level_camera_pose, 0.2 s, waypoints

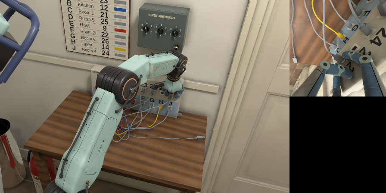R 167 698 1014, 7 94 34, 16 -35 93, 33, tips 0 26 110, 21 10 145, -24 8 147. Base. Camera 843, 3 57 82, 100 -6 0
R542674503507594534516465593033t500500500i500500500m500500500 B500500500

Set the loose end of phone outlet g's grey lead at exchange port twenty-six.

R540675500509591540519459589037t500500501m495505498
